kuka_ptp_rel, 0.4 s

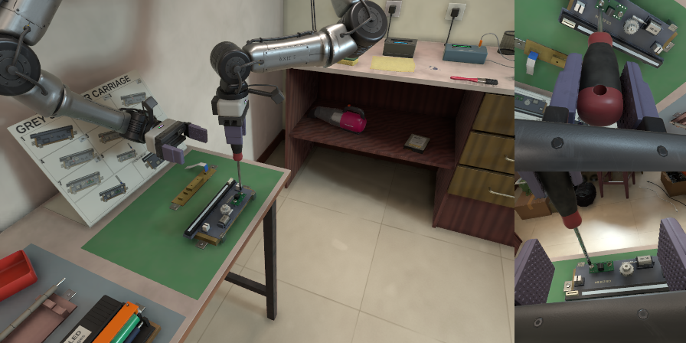R joints 17 51 -117 101 -99 -79 -49, 165 -211 190, 85 51 -9, 51 -86 0, 94. L joints 41 0 -99 99 40 -90 -29, 231 -118 217, 0 -1 -100, 74 -67 1, 32. Torso joints 657. Base. Camera 847 -447 621, -68 42 -60, 55 83 -4

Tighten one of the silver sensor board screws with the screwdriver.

R: PTP_REL {A1 -0.03, A2 -0.02, A3 0.00, A4 0.05, A5 0.00, A6 -0.01, A7 -0.06}
L: PTP_REL {A1 -10.75, A2 0.42, A3 10.73, A4 -0.03, A5 -9.87, A6 -7.10, A7 38.07}
L: GRIP(0.1)
